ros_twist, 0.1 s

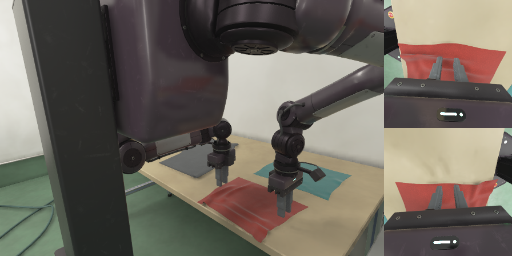R 385 -108 44, 0 0 -100, -100 0 0, 24. L 392 146 43, -1 0 -100, 100 7 -1, 23. Base. Camera -191 -405 455, 61 75 -24, 77 -64 -5

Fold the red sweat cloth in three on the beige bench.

right_twist: {linear: {x: 0.131, y: 0.007, z: -0.009}, angular: {x: 0.00, y: 0.00, z: 0.00}}
right_gripper: {position: 0.024}
left_twist: {linear: {x: 0.129, y: 0.015, z: -0.010}, angular: {x: -0.01, y: -0.02, z: -0.08}}
left_gripper: {position: 0.023}
cmd_vel: {linear: {x: 0.000, y: 0.000}, angular: {z: 0.00}}
